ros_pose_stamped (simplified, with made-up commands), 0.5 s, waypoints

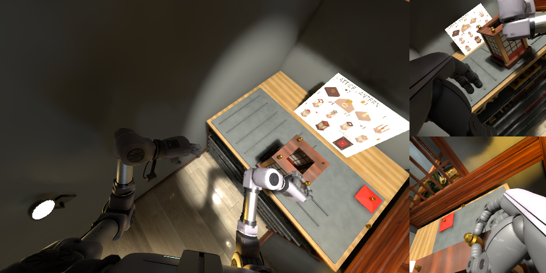R 302 -410 253, 51 -75 -42, -86 -47 -22, 5, tips 15 30 108, 22 56 110, 5 45 63, -12 42 56, -28 39 51. L 330 89 323, -5 -18 -98, -51 85 -13, 63, tips 15 -7 124, 24 -86 126, 5 -86 126, -11 -40 66, -27 -38 59. Base. Camera 215 7 879, 36 5 -93, 13 -99 0
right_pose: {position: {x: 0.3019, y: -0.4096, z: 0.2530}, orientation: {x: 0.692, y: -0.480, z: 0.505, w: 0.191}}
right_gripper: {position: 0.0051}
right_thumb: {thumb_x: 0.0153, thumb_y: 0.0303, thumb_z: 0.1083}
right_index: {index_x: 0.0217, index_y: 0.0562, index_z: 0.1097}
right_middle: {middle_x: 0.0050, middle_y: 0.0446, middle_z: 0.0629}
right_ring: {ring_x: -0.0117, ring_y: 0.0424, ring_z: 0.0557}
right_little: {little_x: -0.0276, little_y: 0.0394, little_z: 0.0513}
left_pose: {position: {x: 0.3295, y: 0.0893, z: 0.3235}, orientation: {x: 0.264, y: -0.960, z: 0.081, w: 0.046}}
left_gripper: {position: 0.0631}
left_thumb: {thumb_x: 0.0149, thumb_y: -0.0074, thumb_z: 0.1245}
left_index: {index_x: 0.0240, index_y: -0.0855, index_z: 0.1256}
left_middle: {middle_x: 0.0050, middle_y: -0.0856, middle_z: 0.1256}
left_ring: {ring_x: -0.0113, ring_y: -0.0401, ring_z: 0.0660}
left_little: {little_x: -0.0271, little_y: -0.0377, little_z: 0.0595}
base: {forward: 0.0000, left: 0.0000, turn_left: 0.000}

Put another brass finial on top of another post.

right_pose: {position: {x: 0.3021, y: -0.4097, z: 0.2450}, orientation: {x: 0.692, y: -0.480, z: 0.504, w: 0.191}}
right_gripper: {position: 0.0000}
right_thumb: {thumb_x: 0.0164, thumb_y: 0.0357, thumb_z: 0.1063}
right_index: {index_x: 0.0218, index_y: 0.0511, index_z: 0.1070}
right_ring: {ring_x: -0.0116, ring_y: 0.0421, ring_z: 0.0562}
right_little: {little_x: -0.0273, little_y: 0.0391, little_z: 0.0519}
left_pose: {position: {x: 0.3296, y: 0.0892, z: 0.3235}, orientation: {x: 0.264, y: -0.960, z: 0.081, w: 0.046}}
left_gripper: {position: 0.0635}
left_thumb: {thumb_x: 0.0150, thumb_y: -0.0067, thumb_z: 0.1244}
left_index: {index_x: 0.0243, index_y: -0.0858, index_z: 0.1256}
left_middle: {middle_x: 0.0050, middle_y: -0.0859, middle_z: 0.1256}
left_ring: {ring_x: -0.0115, ring_y: -0.0400, ring_z: 0.0661}
left_little: {little_x: -0.0272, little_y: -0.0379, little_z: 0.0594}
